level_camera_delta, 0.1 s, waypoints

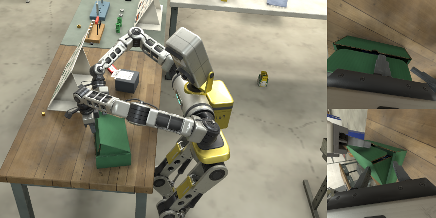R -212 1217 1383, 15 69 -70, -49 67 56, 63. L -235 1230 1280, 17 98 4, -19 -1 98, 0. Base. Camera 2199, 5 65 76, 100 -7 0

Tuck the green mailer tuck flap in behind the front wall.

R495511499500500499499 L498510500500501500500 B500500500
